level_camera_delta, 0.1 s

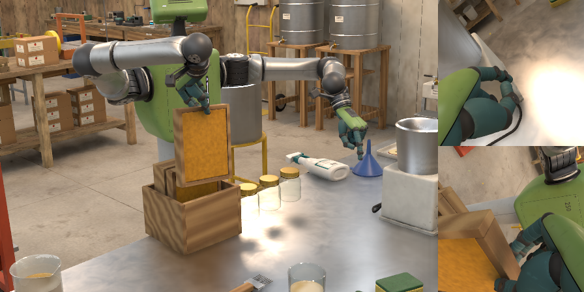R -66 388 1594, 38 88 28, -66 4 75, 22, tips 15 22 125, 19 58 126, 6 60 126, -13 57 121, -27 54 109. L 373 582 1771, -12 99 -5, -60 -3 80, 0, tips 33 -78 94, 29 -110 121, 5 -40 64, -10 -38 59, -22 -37 55. Camera 1626, -1 30 96, 100 4 0

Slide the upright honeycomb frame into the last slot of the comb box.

R496504503502500499485t498531490i501481492m500486493r501500500l500500500 L500500500t500500500i500500500m500500501r500500500l500500501
